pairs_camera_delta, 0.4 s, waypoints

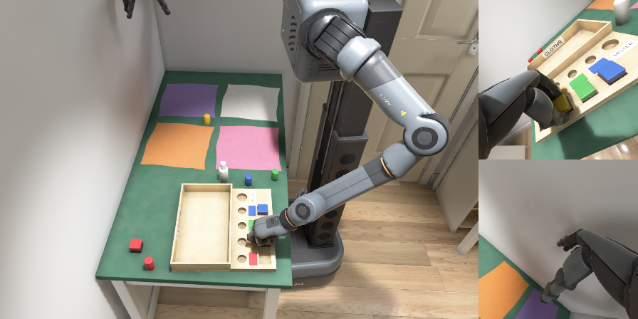R -288 -467 1178, 0 69 72, -100 7 -7, 96, tips 17 -13 122, 29 106 123, 6 107 125, -18 107 121. L 79 250 1163, -3 69 72, 100 3 1, 30, tips 17 -23 123, 26 -70 125, 6 -69 125, -13 -42 58. Base. Camera 1051, 0 -69 -72

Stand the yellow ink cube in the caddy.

R: position x=+0 y=+0 z=+0 | L: position x=-1 y=+1 z=+1 grip=-15 thumb thumb_x=+0 thumb_y=-7 thumb_z=-1 index index_x=+0 index_y=+3 index_z=-1 middle middle_x=+0 middle_y=+3 middle_z=-1 ring ring_x=+0 ring_y=+1 ring_z=+1 | base forward=+0 left=+0 turn_left=+0.0
